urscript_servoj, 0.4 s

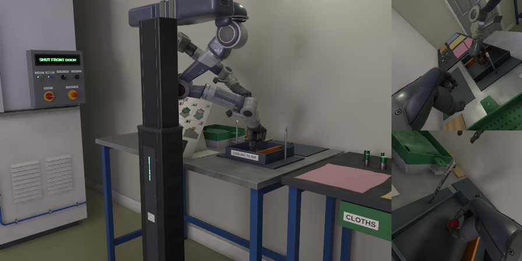R joints 71 -45 -25 110 26 -60 -85, 306 -145 904, 5 5 -100, 94 34 6, 9, tips 16 30 124, 16 63 125, 6 45 63, -10 42 56, -22 42 51. L joints 31 91 -126 81 -19 38 86, 455 42 1052, -2 -18 -98, 8 98 -18, 26, tips 15 -19 124, 15 -75 125, 7 -44 74, -10 -40 66, -22 -39 60. Torso joints 772. Base. Camera -994 -1153 1270, 67 72 -17, 73 -68 -1
servoj([1.2337, -0.7897, -0.4320, 1.9243, 0.4525, -1.0460, -1.4917]) # right
rq_move(230) # right
set_thumb([0.016, 0.030, 0.124]) # right
set_index([0.016, 0.063, 0.125]) # right
set_middle([0.006, 0.045, 0.063]) # right
set_ring([-0.010, 0.042, 0.056]) # right
set_little([-0.022, 0.042, 0.051]) # right
servoj([0.5458, 1.5928, -2.1920, 1.4138, -0.3328, 0.6574, 1.4964]) # left
rq_move(186) # left
set_thumb([0.015, -0.019, 0.124]) # left
set_index([0.015, -0.075, 0.125]) # left
set_middle([0.007, -0.044, 0.074]) # left
set_ring([-0.010, -0.040, 0.066]) # left
set_little([-0.022, -0.039, 0.060]) # left
set_torso([0.772])
set_base([0.000, 0.000, 0.0000])

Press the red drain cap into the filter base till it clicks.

servoj([1.2268, -0.7942, -0.4241, 1.9153, 0.4604, -1.0332, -1.5010]) # right
rq_move(255) # right
set_thumb([0.017, 0.045, 0.119]) # right
set_index([0.018, 0.047, 0.120]) # right
set_ring([-0.011, 0.042, 0.057]) # right
set_little([-0.021, 0.041, 0.052]) # right
rq_move(185) # left
set_index([0.015, -0.076, 0.125]) # left
set_little([-0.021, -0.039, 0.059]) # left
